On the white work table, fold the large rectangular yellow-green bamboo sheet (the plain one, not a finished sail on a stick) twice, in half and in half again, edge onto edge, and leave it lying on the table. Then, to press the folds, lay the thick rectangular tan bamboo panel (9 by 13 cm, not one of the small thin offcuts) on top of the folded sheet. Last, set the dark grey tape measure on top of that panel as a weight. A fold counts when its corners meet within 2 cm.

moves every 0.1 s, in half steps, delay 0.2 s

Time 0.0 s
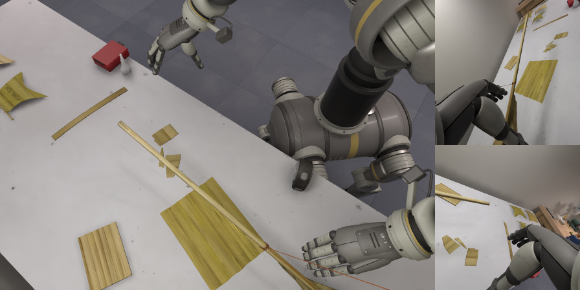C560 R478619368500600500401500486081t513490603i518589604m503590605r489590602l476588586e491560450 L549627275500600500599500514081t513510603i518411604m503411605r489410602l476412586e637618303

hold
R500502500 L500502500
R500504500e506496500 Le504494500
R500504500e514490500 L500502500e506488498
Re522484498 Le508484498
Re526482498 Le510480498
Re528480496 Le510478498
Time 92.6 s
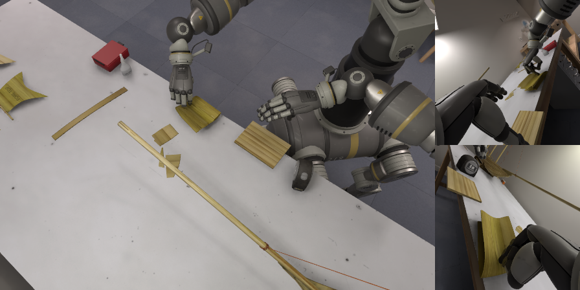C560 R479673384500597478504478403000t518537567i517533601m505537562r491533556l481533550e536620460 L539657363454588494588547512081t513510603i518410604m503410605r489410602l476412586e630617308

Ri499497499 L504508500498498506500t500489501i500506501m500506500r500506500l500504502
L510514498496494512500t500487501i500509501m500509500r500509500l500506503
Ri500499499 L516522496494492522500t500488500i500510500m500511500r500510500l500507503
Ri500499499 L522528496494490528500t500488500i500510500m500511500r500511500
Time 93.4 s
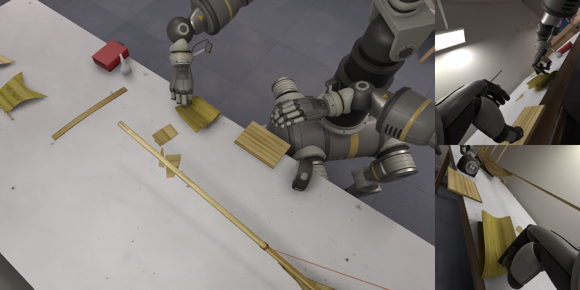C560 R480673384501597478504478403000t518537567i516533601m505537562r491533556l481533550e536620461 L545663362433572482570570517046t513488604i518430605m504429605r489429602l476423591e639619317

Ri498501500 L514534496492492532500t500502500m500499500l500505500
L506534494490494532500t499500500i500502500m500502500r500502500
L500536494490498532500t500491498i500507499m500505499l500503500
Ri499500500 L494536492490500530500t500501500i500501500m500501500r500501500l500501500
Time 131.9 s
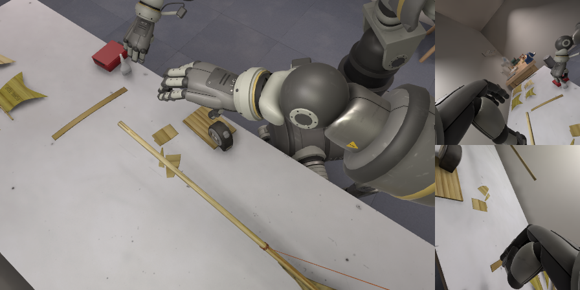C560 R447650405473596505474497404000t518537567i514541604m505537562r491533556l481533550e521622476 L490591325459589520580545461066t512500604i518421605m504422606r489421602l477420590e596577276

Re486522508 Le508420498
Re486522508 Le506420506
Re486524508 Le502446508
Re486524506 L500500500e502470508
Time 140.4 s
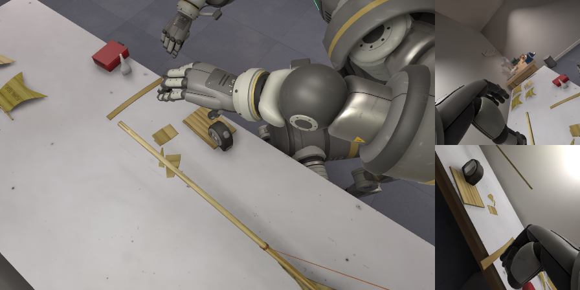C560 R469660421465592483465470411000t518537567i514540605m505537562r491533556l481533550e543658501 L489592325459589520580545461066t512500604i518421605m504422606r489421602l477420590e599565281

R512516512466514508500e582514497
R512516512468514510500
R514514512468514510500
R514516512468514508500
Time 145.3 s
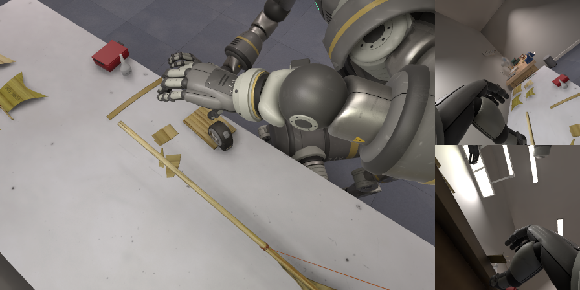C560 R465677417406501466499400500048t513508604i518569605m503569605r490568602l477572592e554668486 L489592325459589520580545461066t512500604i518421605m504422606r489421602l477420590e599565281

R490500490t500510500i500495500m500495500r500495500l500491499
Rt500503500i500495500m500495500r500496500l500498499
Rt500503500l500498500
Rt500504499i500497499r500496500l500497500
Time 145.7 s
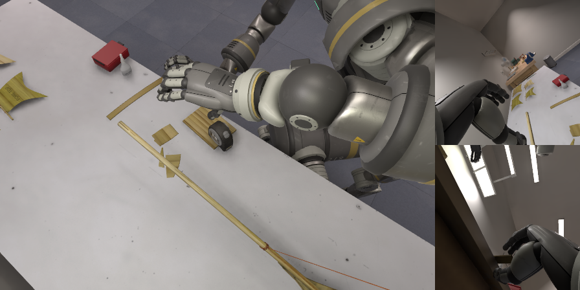C560 R463677415406501466499400500031t513517605i518561605m503561605r490560602l477563591e552669484 L489592325459589520580545461066t512500604i518421605m504422606r489421602l477420590e599565281

Rt499500500i500499500
Rt500502500i500497500m500496500r500497500l500497500
Rt500504500i500497500m500495500r500495500l500495500
Ri500495500m500495500r500495500l500495500
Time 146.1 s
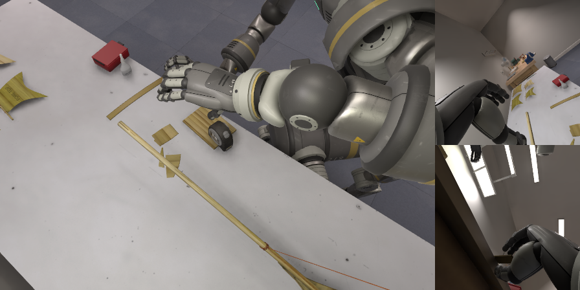C560 R463677415406501466499400500027t513518604i518558605m503559605r490557602l477559592e552669484 L489592325459589520580545461066t512500604i518421605m504422606r489421602l477420590e599565281

Rt500505500i500495500m500495500r500495500l500495500
Rt500504500m500495500r500495500l500495500
Rt500504500i500495500m500494500r500495500l500495500
Rt500504500i500495500m500494500r500494500l501495500
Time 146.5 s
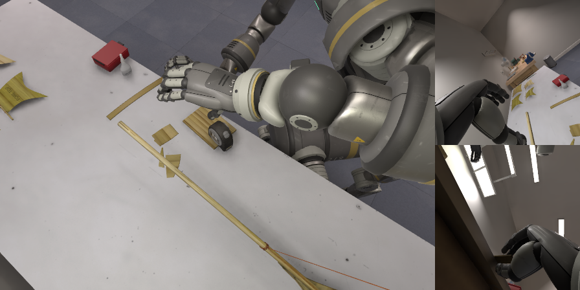C560 R463677415406501466499400500016t513524604i518553605m503552606r490551602l476553592e552669484 L489592325459589520580545461066t512500604i518421605m504422606r489421602l477420590e599565281

Rt500504500i500495500m500494500r500494500l501495500
Rt500504500i500495500m500494500r500494500l500495500
Rt500505500i500495500m500495500l500495500
Rt500505500i500495500
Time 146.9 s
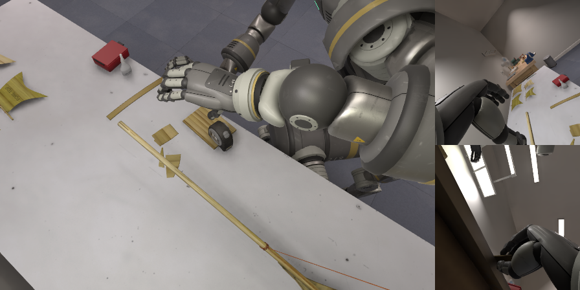C560 R463677415406501466499400500005t513529604i518547605m503545606r490544603l477547592e552669484 L489592325459589520580545461066t512500604i518421605m504422606r489421602l477420590e599565281

Rt500505500i500496500
Rt500508497i500495498m500496498r500498500l500498500
Rt502522489i499488494m501492495r500496500l500496500
Rt505534479i498481489m501488493
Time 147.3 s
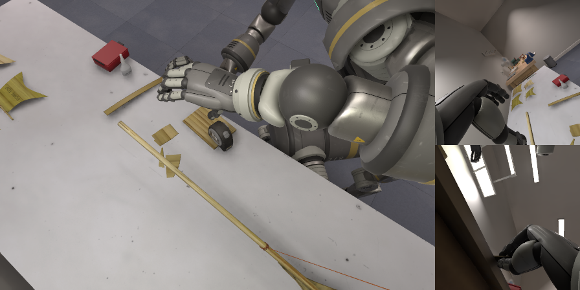C560 R463677415406501466499400500000t513532605i518543606m503543606r490541603l477543592e552669484 L489592325459589520580545461066t512500604i518421605m504422606r489421602l477420590e599565281

Rt506537476i497479488m501487492
Rt505535478m501486492
Rt505534478
hold
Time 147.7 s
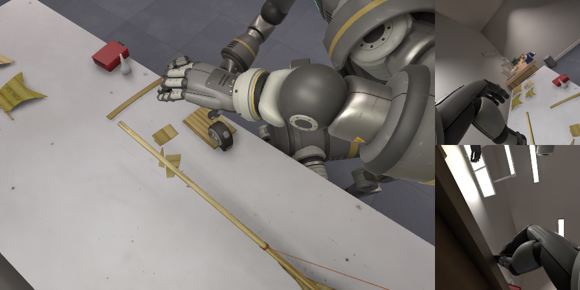C560 R463677415406500466499400500000t513535603i518544605m503543606r490538602l477540592e552669484 L489592325459589520580545461066t512500604i518421605m504422606r489421602l477420590e599565281

Ri497477487
hold
R502496502
R504490504
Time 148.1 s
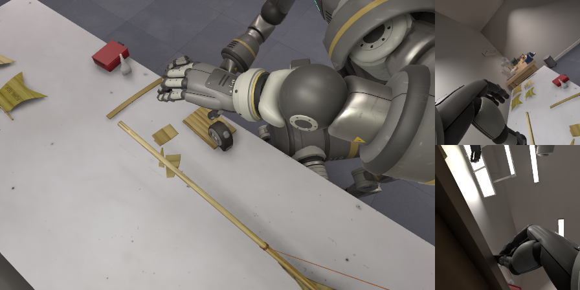C560 R463677415406500466499400500000t513535603i518544605m502543606r490538602l477540592e552669484 L489592325459589520580545461066t512500604i518421605m504422606r489421602l477420590e599565281

R504482506
R506478506
R506480506
R506484506
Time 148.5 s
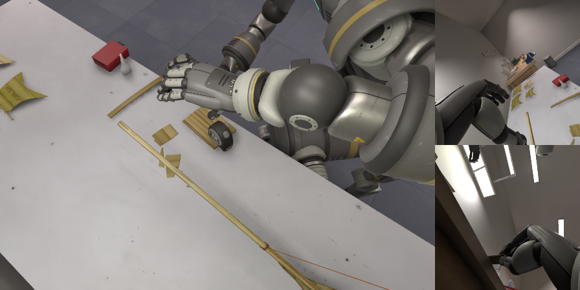C560 R464673417406501466499400500000t514535603i518544606m502542606r490538602l477540592e553668486 L489592325459589520580545461066t512500604i518421605m504422606r489421602l477420590e599565281

R504490502
hold
hold
R508500510i497476486m503486491
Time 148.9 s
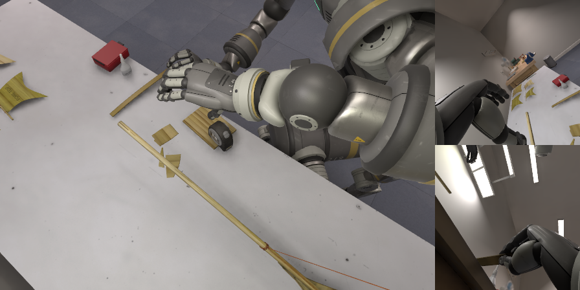C560 R465671417406501466499400500000t514535603i518544606m502542606r490538602l477540592e554667488 L489592325459589520580545461066t512500604i518421605m504422606r489421602l477420590e599565281

R520498520500500502500t504533479
R536498534e530488530
R550498545e540482542
R559498551498500502500e542474548
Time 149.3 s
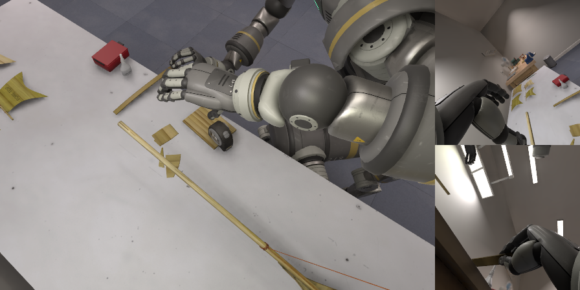C560 R469671421406500466500400500000t514535603i518544606m502542605r490538602l477540592e558666492 L489592325459589520580545461066t512500604i518421605m504422606r489421602l477420590e599565281

R559498551e538470548
R559498551e536466548
R559500553500500502500e534464546
R557500553e532462544
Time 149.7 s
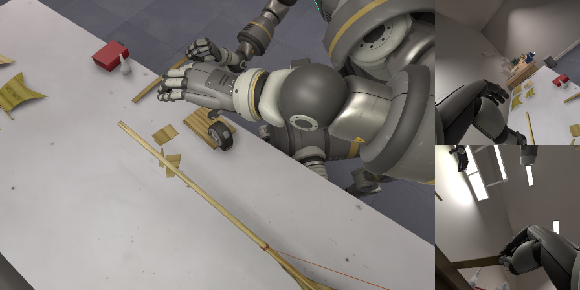C560 R482670433406499466500400501000t514535603i518544606m502542605r490538602l477540592e567659503 L489592325459589520580545461066t512500604i518421605m504422606r489421602l477420590e599565281

R557498551e530462542
R559498551498500502500
R557500553500500502500
R549504552506502494500
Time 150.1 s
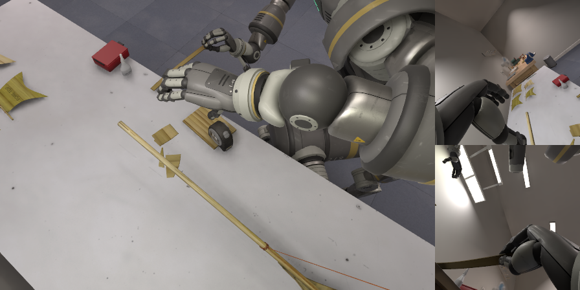C560 R497670446406498466502400501000t514535603i518544606m502542605r490538602l477540592e573651512 L489592325459589520580545461066t512500604i518421605m504422606r489421602l477420590e599565281

R536510546510506486500
R512516530514510480500
R490518516520510474500t503532480m502485491
R478520506522510472500
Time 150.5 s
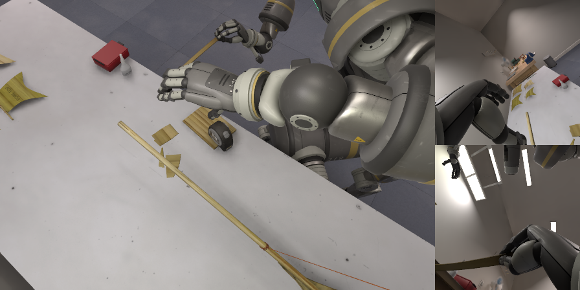C560 R502673454405512471489401492000t514535603i518544606m502542606r490538602l477540592e577641519 L489592325459589520580545461066t512500604i518421605m504422606r489421602l477420590e599565281

R474520500520510472500
R472520498520510472500
R472520498520510472500
R474520498522510472500
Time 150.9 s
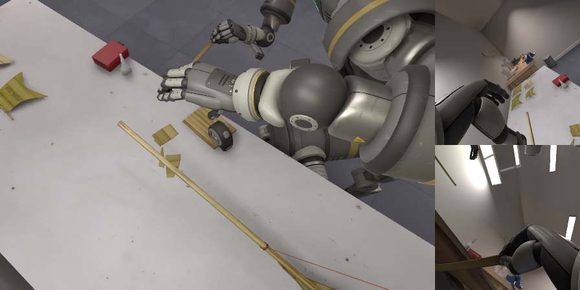C560 R497678455408534481470407480000t513535603i518544606m504543606r490538602l477540592e577637522 L489592325459589520580545461066t512500604i518421605m504422606r489421602l477420590e599565281

R474522496522510470500
R472526494520510470500
R474528490520508472500
R476532486522506472500
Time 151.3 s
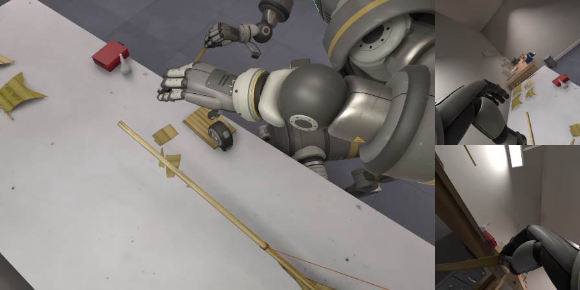C560 R491683455417555494448420470000t513535603i518544606m504543606r490538602l477540592e578638521 L489592325459589520580545461066t512500604i518421605m504422606r489421602l477420590e599565281

R476536484522506472500
R478542476522506470500
R482550470520504470500
R488556462520500472500
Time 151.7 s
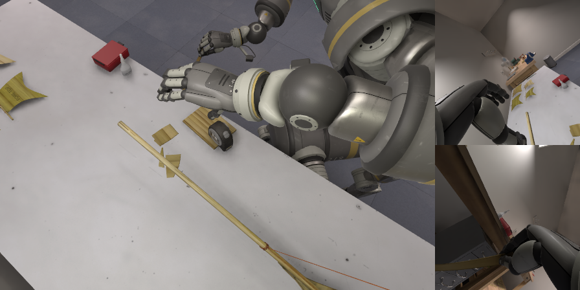C560 R487692451431572508431439461000t513535603i518544606m504543606r490538602l477540592e577645516 L489592325459589520580545461066t512500604i518421605m504422606r489421602l477420590e599565281

R494562456518498474500
R500564454516496478500
R502562452514496480500
R502562452512496480500e470536458
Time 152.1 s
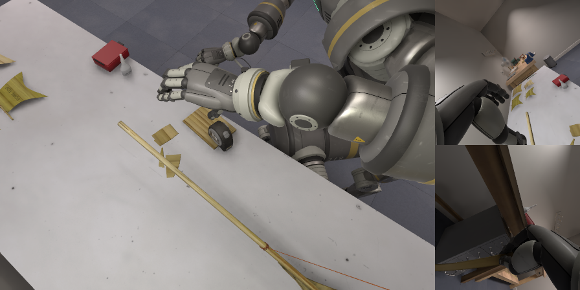C560 R485706442446582518422458454000t513535603i518544606m504543606r490538602l477540592e571655508 L489592325459589520580545461066t512500604i518421605m504422606r489421602l477420590e599565281

R504562452512496480500e468532458
R504560452512494480500
R503560450512494480500
R502562452512496482500t503531480i497475485m501485490
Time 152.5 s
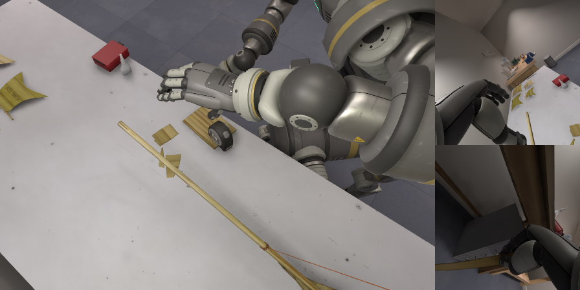C560 R486719432458587524419475448000t513535603i518544606m504543606r490538602l477540592e564663498 L489592325459589520580545461066t512500604i518421605m504422606r489421602l477420590e599565281

R502562452510496482500
R504560452510494480500
R504556454512494482500
R502544466508496486500
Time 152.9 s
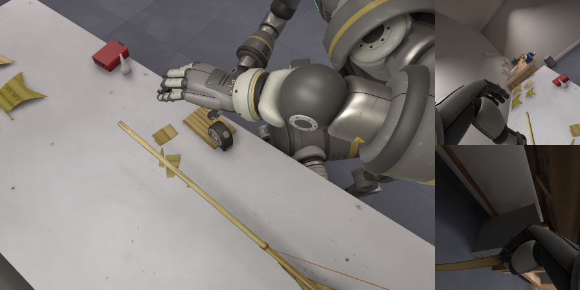C560 R487733421470590530418491443000t513535603i518544606m503542606r490538602l477540592e559669485 L489592325459589520580545461066t512500604i518421605m504422606r489421602l477420590e599565281

R502528478504498492500
R500514490502500496500
R500504496
hold
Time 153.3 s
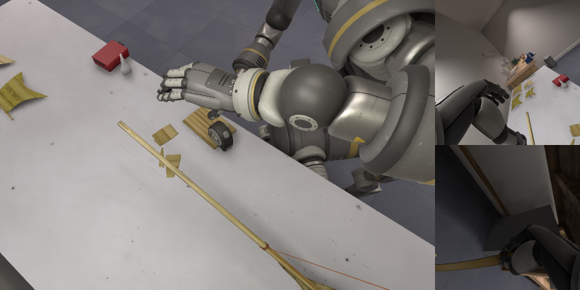C560 R488740416475591534419500441000t513535603i518544606m503542606r490538602l477540592e556672478 L489592325459589520580545461066t512500604i518421605m504422606r489421602l477420590e599565281

hold
R502502500t503531481e494500504 L502498500
R504510502e494506504 L502496500
R504520502502500498500e498516502 Le502512504
R504526500e498524502 Le502520506
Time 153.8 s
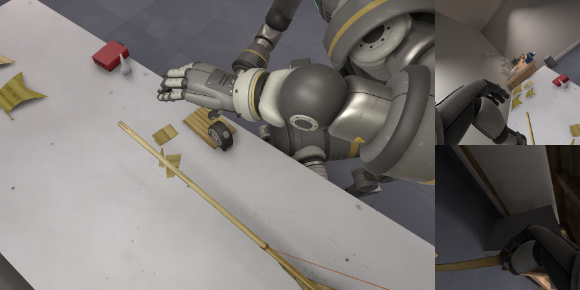C560 R488741416476591534419500442000t513535603i518544606m503542606r490538602l477540592e555672478 L490591325459589520580545461066t512500604i518421605m504422606r489421602l477420590e599565281

R502530500e498530504 L500498500e502526508
R500534502500500500500e498536504 Le502530508
R500536500e498538504 Le500534510
R500536500e498540504 Le498538508
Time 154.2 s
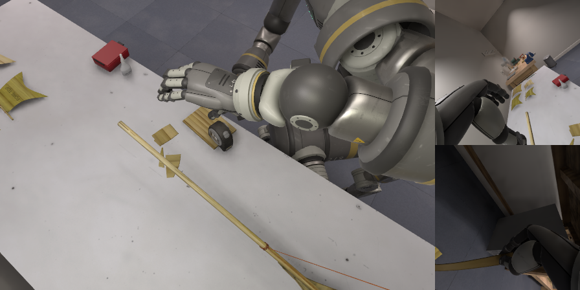C560 R489748416477591534419502442000t513535603i518544606m503542606r490538602l477540592e555679479 L490592325460589520580545461066t512500604i518421605m504422606r489421602l477420590e599570283

R498536500e498540502 Le496538508
R496532498t502530482m502484490e498538502 L500498500e494536508
R496530498e498536502 L500500500e494532506
R496526500e498530502 Le494528504
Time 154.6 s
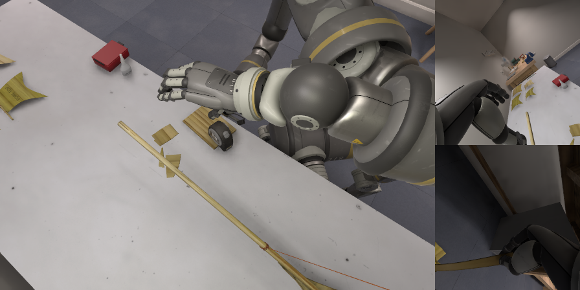C560 R489756416477591534419502442000t513535603i518544606m503542606r490538602l477540592e554687479 L490591325459589520580545461066t512500604i518421605m504422606r489421602l477420590e599578284

R496520500500500502500e500524500 L500500500e494522504
R496514500e500516500 L500502500e494514502
R496508498e498510500 Le496508500
R496502498500500502500
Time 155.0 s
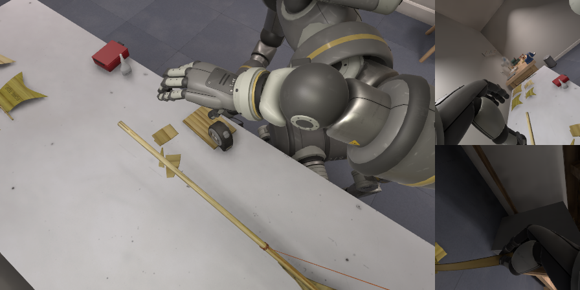C560 R488761416476591534419501442000t513535603i518544605m503542606r490538602l477540592e554693479 L490592325459589520580545461066t512500604i518421605m504422606r489421602l477420590e598584285

hold
hold
hold
R496508494500498498500
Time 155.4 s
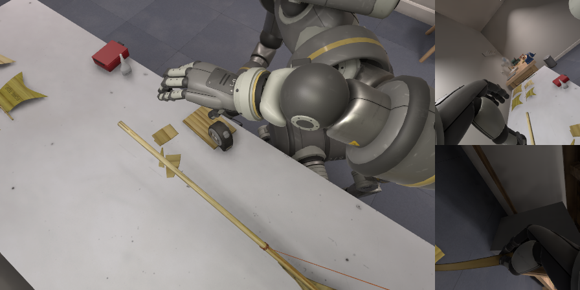C560 R488761416475591534419500442000t513535603i518544605m503542606r490538602l477540592e554693479 L490591325459589520580546461066t512500604i518421605m504422606r489421602l477420590e598584285

R490514486502496498500
R486520480504496498500i498474484m502484489
R486526476506496498500
R482526474506494498500
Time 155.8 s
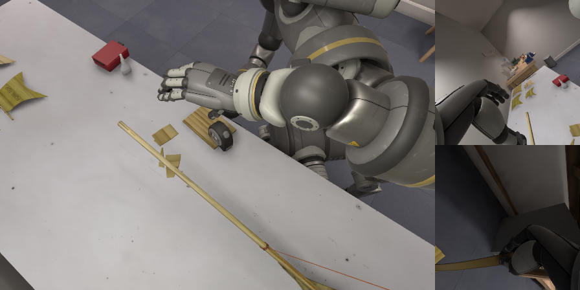C560 R485765413476590536420502440000t513535603i517544605m503542606r490538602l477540592e551694476 L490592325459589520580545461066t512500604i518421605m504422606r489421602l477420590e598584285

R482526474506494498500
R482526474506494498500
R484526474506494498500
R488526480506496498500
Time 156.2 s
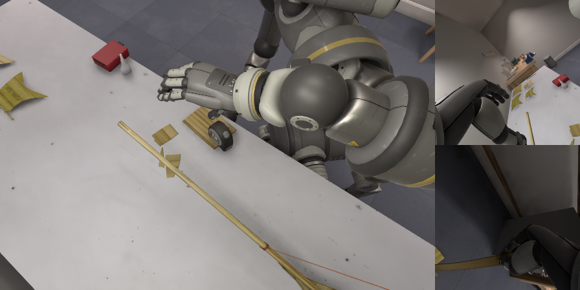C560 R481770407475589539423507436000t513535603i517544605m503542605r490538602l477540592e546696468 L490592325459589520580545461066t512500604i518421605m504422606r489421602l477420590e598584285

R492524488
R498522494
R502520500500498500500
R504518502
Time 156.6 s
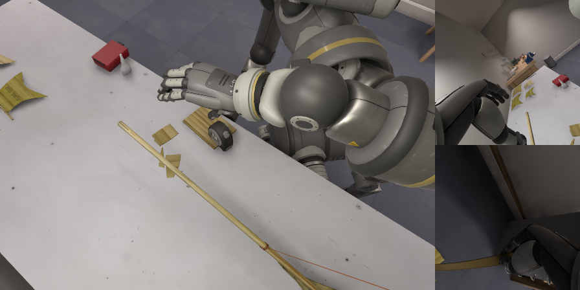C560 R480775405475588540424509435000t513535603i517544605m503542605r490538602l477540592e544697462 L490592325459589520580545461066t512500604i518421605m504422606r489421602l477420590e598584285

R502516502
hold
R500502500
hold
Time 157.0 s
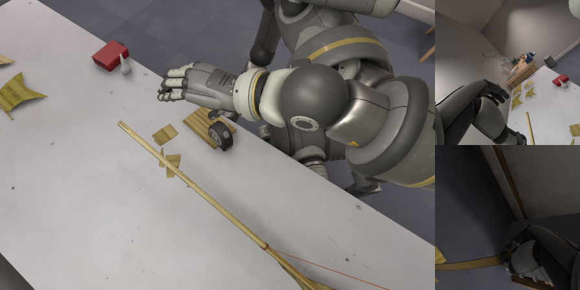C560 R480778405475588540425509435000t513535603i517544605m503542605r490538602l477540592e543697461 L490592325459589520580545461066t512500604i518421605m504422606r489421602l477420590e598584285

hold
R502506502
R504512502t502529483i498474484
R504514502
R502514502
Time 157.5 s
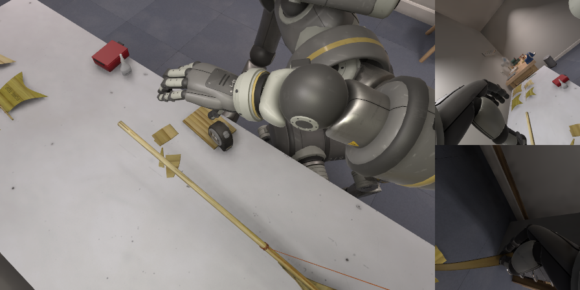C560 R481779405475588540425509435000t513535603i517544605m503542605r490538602l477540592e544697461 L490592325459589520580545461066t512500604i518421605m504422606r489421602l477420590e598584285

R502516502
R504516502
R504516502
R504514502
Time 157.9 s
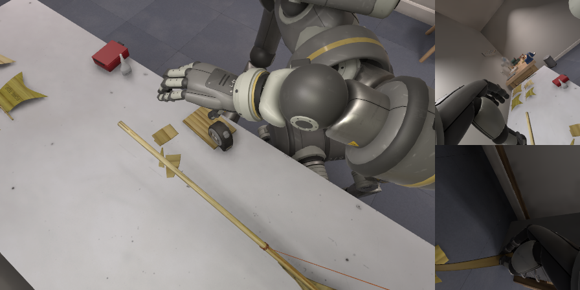C560 R481783406475588540425509435000t513535603i518544605m503542605r490538602l477540592e544698460 L490592325459589520580545461066t512500604i518421605m504422606r489421602l477420590e598584285

R504514502
R504514504
R502514504
R502512502
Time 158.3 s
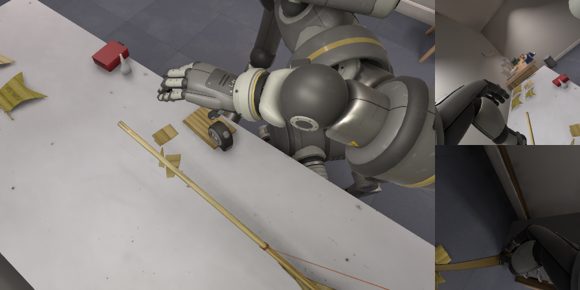C560 R482786406475588540425509435000t513535603i518544605m503542605r490538602l477540592e543698458 L490592325459589520580545461066t512500604i518421605m504422606r489421602l477420590e598584285

R502508500
hold
hold
hold
